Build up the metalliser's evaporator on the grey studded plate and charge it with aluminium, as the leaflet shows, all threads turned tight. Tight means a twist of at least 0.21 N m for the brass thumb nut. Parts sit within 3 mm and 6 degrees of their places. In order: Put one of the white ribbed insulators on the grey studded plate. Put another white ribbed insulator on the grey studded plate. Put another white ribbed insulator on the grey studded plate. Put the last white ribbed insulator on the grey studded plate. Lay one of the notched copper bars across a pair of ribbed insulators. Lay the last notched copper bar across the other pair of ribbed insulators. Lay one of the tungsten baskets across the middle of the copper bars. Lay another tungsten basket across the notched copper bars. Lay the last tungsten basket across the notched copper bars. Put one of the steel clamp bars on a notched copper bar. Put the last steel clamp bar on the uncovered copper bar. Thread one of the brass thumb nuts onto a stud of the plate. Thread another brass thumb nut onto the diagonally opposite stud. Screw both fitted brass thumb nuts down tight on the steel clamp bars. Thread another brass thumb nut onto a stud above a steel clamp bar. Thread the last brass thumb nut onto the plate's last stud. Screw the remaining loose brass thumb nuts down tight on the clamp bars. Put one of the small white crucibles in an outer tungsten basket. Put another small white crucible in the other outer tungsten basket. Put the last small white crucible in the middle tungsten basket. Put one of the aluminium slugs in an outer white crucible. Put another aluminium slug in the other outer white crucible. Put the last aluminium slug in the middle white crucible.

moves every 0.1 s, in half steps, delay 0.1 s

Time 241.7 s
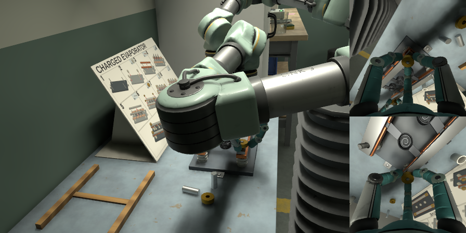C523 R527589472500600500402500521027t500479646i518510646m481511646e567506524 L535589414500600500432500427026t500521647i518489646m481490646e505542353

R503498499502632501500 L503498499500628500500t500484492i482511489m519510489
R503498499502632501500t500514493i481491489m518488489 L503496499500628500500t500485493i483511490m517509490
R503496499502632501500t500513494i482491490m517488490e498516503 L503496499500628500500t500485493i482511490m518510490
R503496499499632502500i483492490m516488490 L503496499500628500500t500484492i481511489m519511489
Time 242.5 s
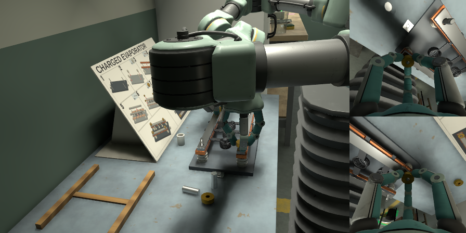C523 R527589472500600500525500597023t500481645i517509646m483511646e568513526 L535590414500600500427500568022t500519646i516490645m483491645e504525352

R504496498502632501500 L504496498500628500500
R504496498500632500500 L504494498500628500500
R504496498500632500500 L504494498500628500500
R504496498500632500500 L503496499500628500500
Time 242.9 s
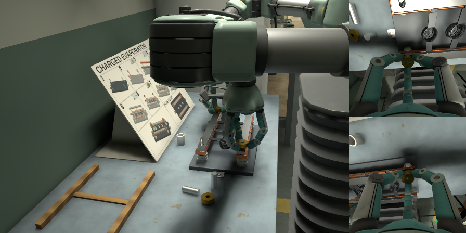C523 R527589472500600500588500548023t500481645i517509646m483511646e568518527 L535590414500600500496500600022t500519646i516490645m483491645e504518353

R504496498502632501500 L504496498500628500500
R502496497502632501500 L504496498500628500500
R502496497502632501500t500513494i482493490m516488490 L504494498500628500500
R502496497500632500500 L504494498500628500500
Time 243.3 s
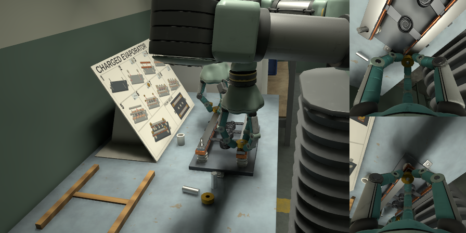C523 R527589472500600500595500469023t500481646i517509646m483510646e568523528 L535590415500600500568500573022t500519646i516490645m483490645e505511354

R502496497500632500500 L504494498500628500500
R502496497500634500500 L504496498500628500500i481513488
R502496497502634501500 L504496498500628500500
R502496497502632501500 L504494498500628500500
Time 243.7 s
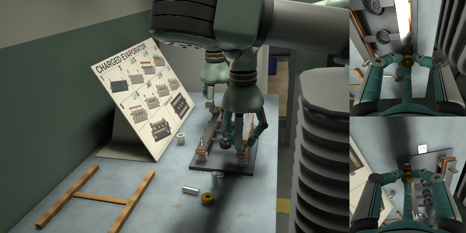C523 R527589472501600500543500410023t500481646i516509645m483510646e568529528 L535590415500600500600500504022t500519645i516490645m483490645e506506356

R502496497502632501500 L504494498500630500500
R501496498499632502500 L503494499500630500500
R501496498499632502500 L503494499500628500500t500486493i482512489m518511489
R501496498500608500500 L503494499500604500500
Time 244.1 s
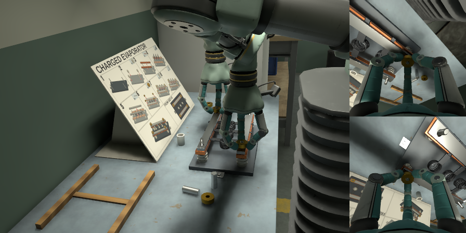C523 R527590472500600500464501407023t500481646i516509645m483510646e568535528 L535590415500600500573500432022t500519645i516490645m483490645e507500357

R501496498500564500500 L503494499500562500500
R501496498502526501500t500512495i485494493m514489492
Rt500509496i488496495m511491494 L504494498500506500500
Rt500511495i486494493m513490492
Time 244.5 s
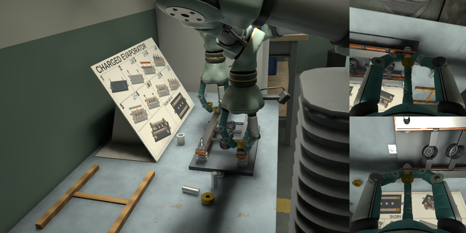C523 R527590472500600500425500434023t500481646i516509645m483510646e569539527 L535590415500600500534500406022t500519646i516490645m483490645e508497358

Rt500513494i484493492m515489491
Rt500514493i482492490m516489490
R503494499500492500500t500507497i491496496m509494496 L504494498500492500500t500493497i491506495m510506495
R503494499498478499500t500499500i500500501m500500501 L502492497500478500500t500499500i499500500m501500500
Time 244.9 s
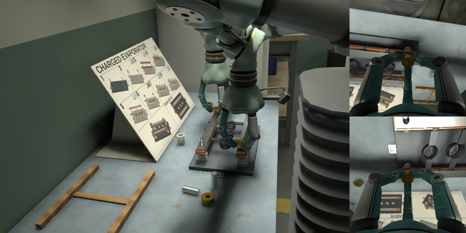C523 R527590472500600501425500434023t500481646i516509645m483510646e568539527 L535590415500600500533500406022t500519646i516490645m483490645e508497358

R503494499497448501500t500498500i501501500m499501500 L502492497500448500500t500502500i501499500m499499500
R503496499497414501500t500497500i502501500m498501500 L502492497500414500500t500503500i502499500m498499500
R503496499500386500500t500497500i503501499m498502499 L501496498500388500500i502499499m497500499
R503498499500372500500 L501498498500376500500t500502500
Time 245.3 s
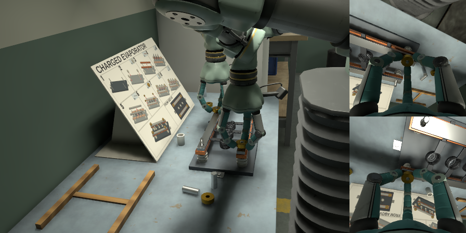C523 R527589472500600499452499412028t500478646i518511646m480511646e569537528 L535589414500600500564500423028t500522646i519489646m481488646e508499357

R501498498500368500500 L501500498500372500500
R501498498500368500500t500499500i502501500m499501500 L501498498500372500500t500501500i501499500
R501496498500368500500i502501501m498501501 L503498499500372500500t500501500m500499501
R503496499499368502500t500499501i502501501 L501498498499372502500t500501500i501499501
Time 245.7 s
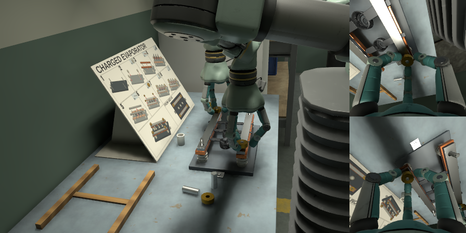C523 R527589472500600500530500405032t500476646i521512646m479512646e569531528 L535589414500600500600500490031t500523646i520488645m479489645e506504356

R503496499499368502500t500499501 L504498498500372500500t500502500i502499501m499499501
R503498499499368502500i501501500 L503498499500372500500
R503498499502368501500t500499500 L503498499502372501500t500502501
R502498497502368501500 L501498498499372502500
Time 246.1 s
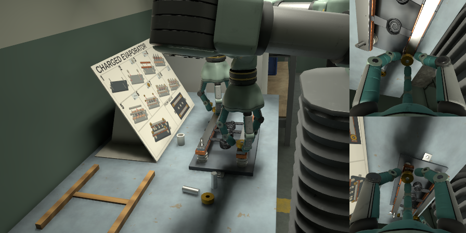C523 R527589472500600499590500456035t500475647i522513646m478513647e569525528 L535589414501600500577500564034t500525646i521487646m478488646e505510354

R502496497500368500500 L502498497499372502500
R502496497500368500500 L501498498500374500500
R501496498499368502500 L503498499502374501500
R503498499499368502500 L503498499502372501500i501500500
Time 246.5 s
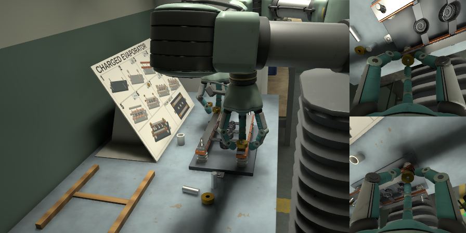C523 R527589472500600500594500535036t500474647i523513646m478513647e568519528 L535589414500600500510500600035t500526647i522487646m478488646e504516353

R503498499500368500500 L503498499500372500500
R503498499500366500500 L503498499500372500500
R501496498500366500500 L501498498499372502500
R500496500499368502500 L501498498499372502500
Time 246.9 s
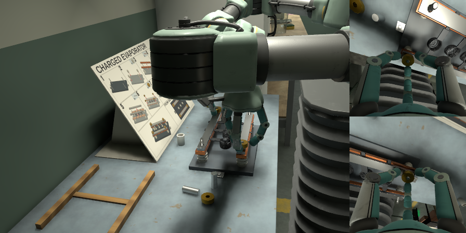C523 R527589472500600500538500592036t500474647i523513646m478513647e568515527 L535589414500600500437500577035t500526647i522487646m478488646e504523352

R503496499500368500500 L501498498500372500500
R503498499500368500500 L503498499500372500500
R501498498500368500500 L503498499500372500500
R501498498499368502500 L503498499499374502500
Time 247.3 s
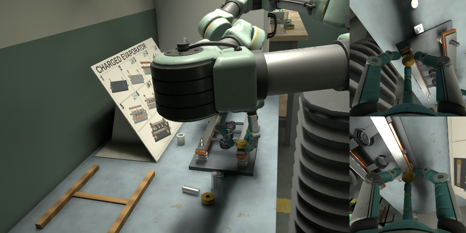C523 R527589472500600500460500591036t500474647i523513646m478513647e568510526 L535589414500600500400500510035t500526647i522487646m478488646e504530352

R503498499499368502500 L503498499499374502500
R503496499499368502500 L503498499500372500500
R503496499500368500500 L503498499502372501500
R501496498502368501500 L501498498502372501500
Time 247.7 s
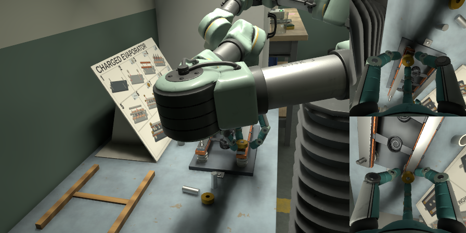C523 R527589472500600499406500534036t500474647i523513646m478513647e568507525 L535589414500600500423500437035t500526647i522487646m478488646e504538352

R501498498502392501500 L501498498499396502500
R501498498500434500500 L501498498500438500500
L503498499
hold
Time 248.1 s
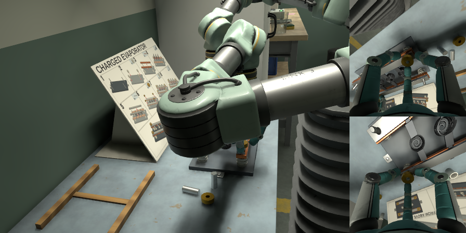C523 R527589472500600500403500476036t500474647i523513646m478513647e567504523 L535589414500600500468500405035t500526647i522487646m478488646e505544353

hold
R504498498502516501500t500505500i497498500m504498500 L503500499500514500500t500495499i497502500m503501500
R504498498502534501500i496498500m505497500 L501500498500534500500i496502500m504502500
R504498498502572501500t500506500 L501500498500570500500t500495500
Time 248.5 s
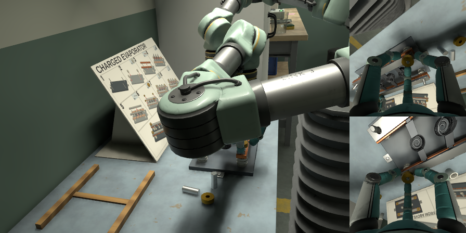C523 R527589472500600500402500480033t500476647i522512646m479512647e567504523 L535589414500600500465500406032t500524646i521488646m479488646e505544353

R501498498502602501500i496498500 L501498498500600500500t500497500i496502500m503502500
R503498499500624500500t500504498i495497498m506496497 L503498499500620500500t500496499i495503498m505503498
R503498499499630502500t500508496i490494495m512492494e501514505 L503498499500626500500t500490495i487508493m514508493
R503498499499634502500t500510495i489494494m514491492 L503498499500628500500t500486493i483510490m519509490
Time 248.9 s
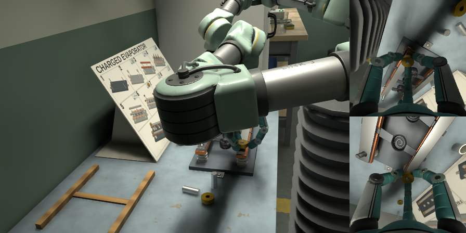C523 R527589472500600500408500540025t500480646i518510646m482511647e567506524 L535589414500600500418500442025t500520646i518489646m481490646e504539352

R504496498499634502500t500509496m511492494 L503496499500628500500t500486493i483510490m519509489
R504496498500634500500t500510496i488495494m512491493 L503496499500628500500t500485493i482511490m520510489
R503496499500632500500t500510495i486494493m513490492 L504496498500628500500t500485492i481511489m521511488
R503496499500632500500t500511495 L504496498500628500500t500484492
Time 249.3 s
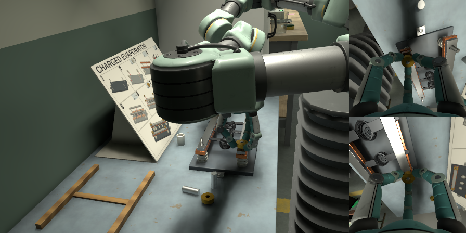C523 R527589472500600500466500594023t500481646i518509646m484511646e568509525 L535590414500600500401500517023t500519646i517490645m483491645e504531352

R503496499499632502500 L504494498500628500500
R503496499499634502500i485494492m513489492 L504494498500628500500
R503496499500634500500t500512494m514489492 L504496498500628500500
R504496498500634500500 L504496498500628500500
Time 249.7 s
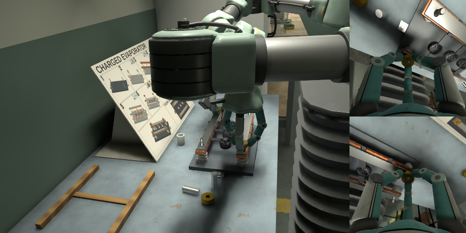C523 R527590472499600500545500589023t500481646i517509645m484510646e568514527 L535590414500600500443500582022t500519646i517491645m483491645e504523352

R504496498500632500500i485494492 L504496498500628500500
R504494498500632500500t500513494i484493492m515489491 L504494498500630500500
R504494498500632500500t500514493i483493491m516489490 L504494498500630500500
R504496498500634500500 L504494498500628500500
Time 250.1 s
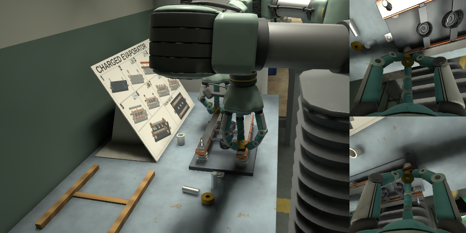C523 R527590472500600500596500529023t500481646i517509645m484510646e568518528 L535590414500600500518500598022t500519646i517491645m483491645e504516353

R504496498500632500500 L504496498500628500500
R504494498500632500500 L504494498500628500500
R504494498500632500500 L504494498500628500500m519511489
R504494498500634500500 L504494498500628500500
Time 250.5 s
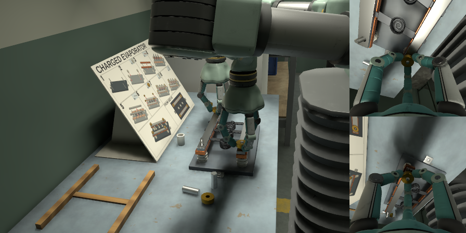C523 R527590472500600500581500442023t500481646i517509645m483510646e569525528 L535590414500600500587500549022t500519645i517491645m483491645e505508355

R504494498500634500500 L504494498500628500500
R504494498500634500500 L504496498500628500500
R504494498500632500500 L502494497500628500500t500486493i481511489m519511489
R504494498500632500500 L502494497500630500500
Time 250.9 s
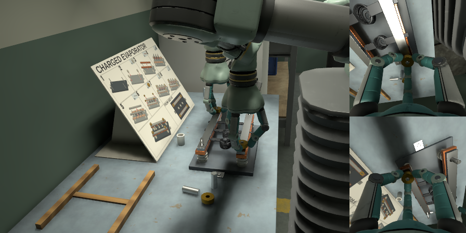C523 R527590472500600500523500403023t500481646i517509645m483510646e569530528 L535590414500600500598500482022t500519645i517490645m483491646e506504356

R504494498500632500500t500514493m517488489 L501494498499630502500
R502494497500632500500 L504494498499628502500
R502494497500626500500 L504494498500620500500
R502494497500588500500t500514493i483491491m519487489 L504494498500584500500t500489495i485509492m515509492
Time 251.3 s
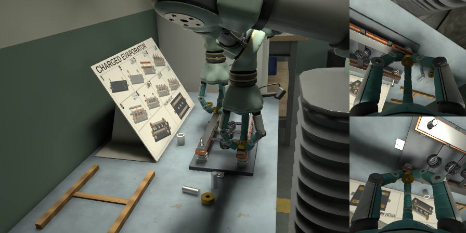C523 R527590472500600500445500416023t500481645i516510645m483510646e569536528 L535590414500600500557500418022t500519645i517490645m483491646e508499358

Rt500515493 L501494498500544500500t500487494i484511491m518510490
R504494498502512501500t500510496i489495495m513491493 Li483511490m519510489
Lt500492496i489508494m512506493
Rt500509496 Li489507494m512506494
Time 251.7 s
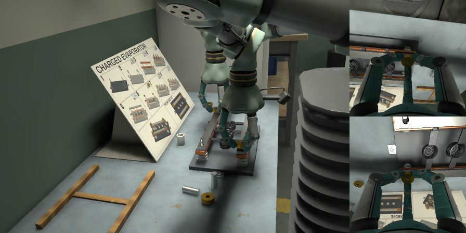C523 R527590472500600500424500436023t500481646i517510645m483510646e569540527 L535590414500600500531500405023t500519646i517490645m483491646e509497359

Rt500510495
Rt500511495i487493493m515490492 L504496498t500491496m512507494
R501494498498492499500t500506498i493497497m508495497 L504494498500492500500t500495498i494504497m506503497
R501492498498478499500t500499500i500500501m501500500 L504494498500478500500t500499500i499500500m501500500
R501492498498450499500t500498500i501501500m499501500 L504492498500450500500t500502500i501499500m499499500
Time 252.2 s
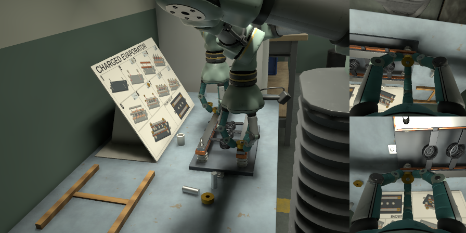C523 R527590472500600500425500434024t500481646i517510645m482510646e569539527 L535590414500600500534500406024t500520646i517490646m482490646e509497359

R502494497500416500500t500497500i502501500m498502500 L504494498500416500500t500503500i502498500m498499500
R502496497500390500500t500497499i503501499m498502499 L502496497500388500500t500503500i502498500m498500500
R503498499500376500500 L502498497500376500500t500502500i502499500m498500499
R500498500500372500500t500498500m498501500 L502498497500372500500
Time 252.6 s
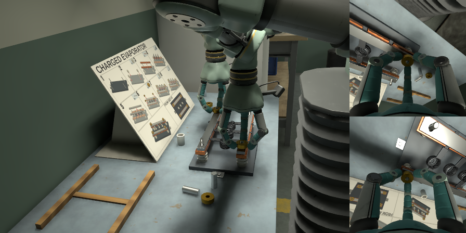C523 R527589472500600500468500405030t500477646i519512646m480512646e569535528 L535589414500600500576500435030t500523646i520489646m480488646e508499358

R500498500499372502500i502501501 L501498498502372501500
R501496498499372502500t500498501 L501498498502372501500t500501500i501499500m499499500
R503496499500374500500i502501501 L501498498500372500500
R504496498500372500500 L503498499500372500500t500501500i501499500
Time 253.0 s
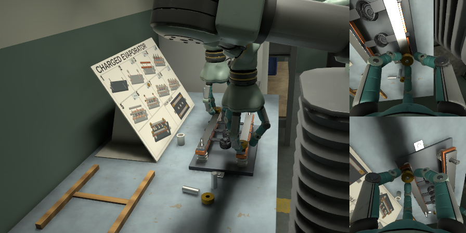C523 R527589472500600499544500410034t500475646i521513646m478512646e569530528 L535589414500600500600500508032t500524646i521488646m479488646e506504355

R504498498500372500500 L503498499500372500500t500501501m499499501
R501498498499372502500 L503498499500374500500i501499501
R501496498499372502500 L502498497500374500500t500501501
R501496498500372500500 L501498498500372500500t500501500
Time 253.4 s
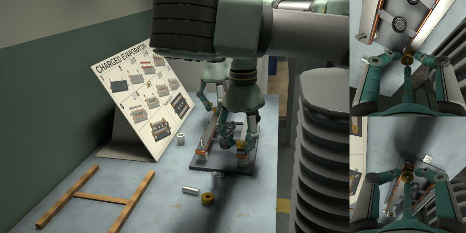C523 R527589472500600499595500468035t500474646i522513646m478512646e568524528 L535589414500600500565500576035t500525647i522487646m478487646e505510354

R503496499500372500500 L503498499499372502500
R503498499502374501500 L503498499499372502500
R503498499499374502500 L503498499500372500500
R501498498499372502500 L501498498500372500500
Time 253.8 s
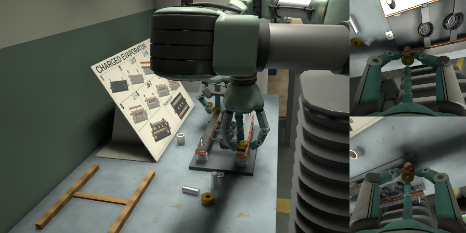C523 R527589472500600500585500552035t500474646i522513646m478512646e568518527 L535589414500600500483500599036t500526647i522487647m478487647e504519353

R501496498500372500500 L501498498500372500500
R501496498500372500500 L502498497499372502500
R503498499500372500500 L504498498499372502500
R503498499499372502500 L503498499500374500500
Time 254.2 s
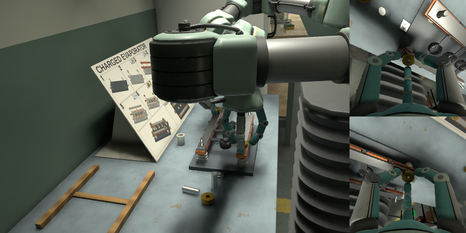C523 R527589472500600500533500594035t500474646i522513646m478512646e568514527 L535589414500600500424500565036t500526647i522487647m478487647e504524352

R503498499499372502500 L503498499502374501500
R503496499500374500500 L501498498500372500500
R501498498500374500500 L501498498500372500500
R501496498500372500500 L501498498500372500500
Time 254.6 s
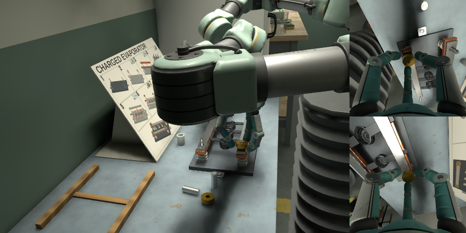C523 R527589472500600500457500590035t500474646i522513646m478512646e568510526 L535589414500600500400500493036t500526647i522487647m478487647e504531351

R501498498500372500500 L503498499500374500500
R501496498499372502500 L503498499499374502500
R503498499500372500500 L503498499500372500500
R503498499500396500500 L502498501500396500500
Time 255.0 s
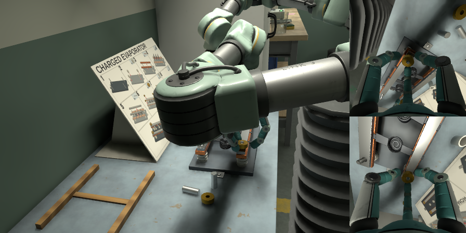C523 R527589472500600499406500533035t500474646i522513646m478512646e568507524 L535589414500600500434500425036t500526647i522487647m478487647e504539352

R503498499500438500500 L503498499500438500500
hold
hold
L503498499500500500500
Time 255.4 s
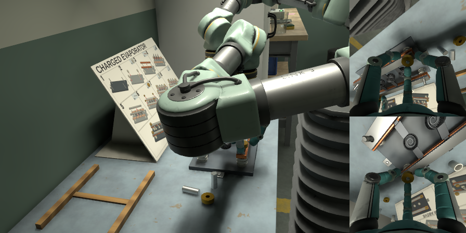C523 R527589472500600499400500497035t500474646i522513646m478512646e567505524 L535589414500600500466500406036t500526647i522487647m478487647e505544353

hold
R503498499502508501500t500505500i496497500m504498500 L501500498500508500500t500495500i495503500m504502500
R501498498502520501500 L500500500500522500500
R501500498502550501500m504498500 L500500500500550500500t500495500m504502500
R501498498502584501500i498498499m503498499 L500498500500584500500t500497499i496503498m503502499
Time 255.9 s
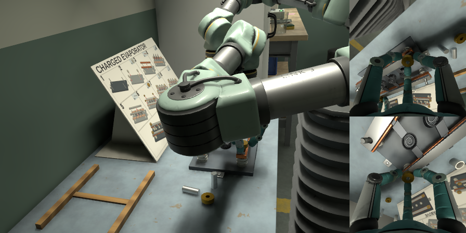C523 R527589472500600500400500504028t500479646i519511647m481511647e567505524 L535589414500600500459500409028t500522647i519489647m480489647e505543353

R503498499500612500500t500507497i491495496m509494496 L501498498502610501500t500493497i490506495m510506496
R503498499499624502500t500511495i485492492m515491492 L503498499502624501500t500489495i485509492m515508493
R503498499499626502500t500513494i483491491m517490491 L503498499500628500500t500489495m515508493
R503496499500626500500t500510495i486494493m513491493 L501496498500628500500t500493497i491507495m510504495
